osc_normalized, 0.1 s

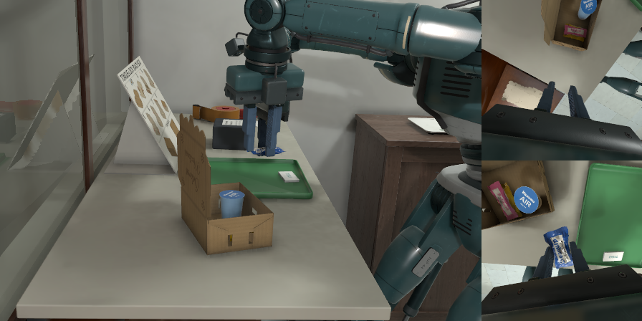R 422 -170 143, -1 0 -100, 6 -100 0, 32. L 550 136 247, -3 -14 -99, -100 -7 4, 27. Base. Camera 839 919 471, -30 -91 -29, -95 30 4

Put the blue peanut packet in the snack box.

[0.052, 0.066, 0.000, 0.002, -0.004, 0.004, 0.43, 0.000, 0.000, 0.000, 0.000, 0.000, 0.000, 0.50, 0.000, 0.000, 0.000]
